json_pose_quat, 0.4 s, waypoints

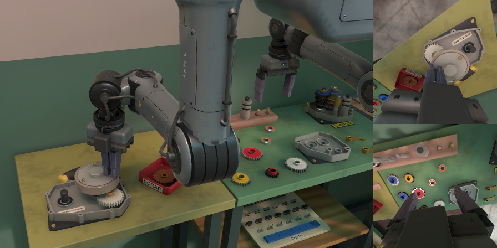R 428 -220 156, 0 0 -100, 0 -100 0, 94. L 297 318 97, 0 -1 -100, 67 74 0, 8. Base. Camera -480 511 682, 78 -38 -50, -41 -91 5
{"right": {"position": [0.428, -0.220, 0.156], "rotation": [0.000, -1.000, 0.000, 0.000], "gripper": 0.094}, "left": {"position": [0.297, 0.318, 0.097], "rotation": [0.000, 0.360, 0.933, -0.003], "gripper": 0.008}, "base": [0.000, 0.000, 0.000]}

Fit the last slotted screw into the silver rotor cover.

{"right": {"position": [0.428, -0.221, 0.156]}, "left": {"position": [0.298, 0.318, 0.095], "rotation": [0.002, 0.225, 0.974, -0.002], "gripper": 0.005}}
